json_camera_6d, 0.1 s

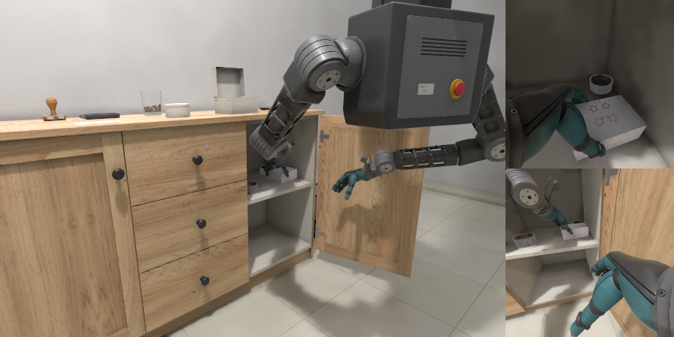R 376 102 1260, -54 83 12, -16 -24 96, 96, tips 16 -12 123, 21 104 125, 4 106 125, -13 106 122. L 138 25 1504, 38 73 57, 72 16 -68, 78, tips 16 -1 124, 21 -93 126, 4 -94 125, -13 -94 121. Base. Camera 875, -1 -97 -24
{"right": {"position": [0.376, 0.102, 1.260], "rotation": [-0.825, -0.497, -0.269, -0.164, -0.245, 0.956], "gripper": 0.096, "thumb": [0.016, -0.012, 0.123], "index": [0.021, 0.104, 0.125], "middle": [0.004, 0.106, 0.125], "ring": [-0.013, 0.106, 0.122]}, "left": {"position": [0.138, 0.025, 1.504], "rotation": [0.586, -0.665, 0.463, 0.718, 0.162, -0.677], "gripper": 0.078, "thumb": [0.016, -0.001, 0.124], "index": [0.021, -0.093, 0.126], "middle": [0.004, -0.094, 0.125], "ring": [-0.013, -0.094, 0.121]}, "base": [0.000, 0.000, 0.000]}

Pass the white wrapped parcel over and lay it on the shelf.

{"right": {"position": [0.376, 0.102, 1.260], "rotation": [-0.825, -0.497, -0.269, -0.164, -0.245, 0.956], "gripper": 0.096, "thumb": [0.015, -0.012, 0.123], "index": [0.021, 0.105, 0.125], "middle": [0.004, 0.106, 0.125], "ring": [-0.013, 0.106, 0.122]}, "left": {"position": [0.138, 0.028, 1.505], "rotation": [0.586, -0.665, 0.463, 0.718, 0.162, -0.677], "gripper": 0.062, "thumb": [0.016, -0.023, 0.124], "index": [0.021, -0.081, 0.127], "middle": [0.004, -0.087, 0.125], "ring": [-0.012, -0.089, 0.122]}, "base": [0.000, 0.000, 0.000]}
